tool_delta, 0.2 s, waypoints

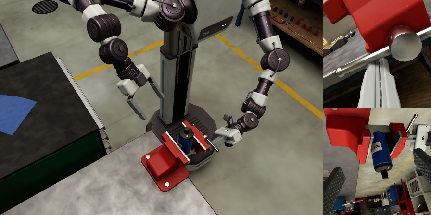R -28 717 557, 52 79 -32, 53 0 85, 102. L 187 921 495, -83 1 -56, -39 70 59, 0. Camera 950, 1 79 61, 100 -1 0

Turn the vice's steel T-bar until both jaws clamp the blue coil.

R498500500500500500500 L538469499501500500500
